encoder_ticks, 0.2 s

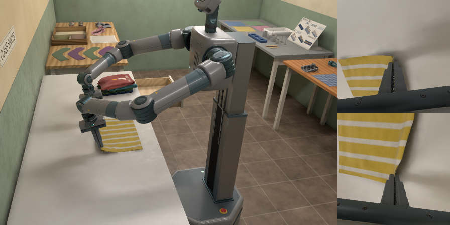R joints 74 25 -95 67 91 -81 -49, 661 -184 825, -21 4 -98, 98 1 -21, 3. L joints 69 18 -85 64 83 -87 -45, 662 115 825, -22 -4 -98, 98 -1 -22, 3. Torso joints 776. Base. Camera 679 1534 1805, -23 -84 -49, -97 24 4
2893,2335,968,2812,3082,1125,1496,3,2838,2256,1083,2776,2998,1056,1536,3,776,0,0,2048

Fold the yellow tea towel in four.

2882,2291,974,2705,3082,1128,1433,0,2836,2212,1085,2664,2992,1068,1469,6,776,0,0,2048
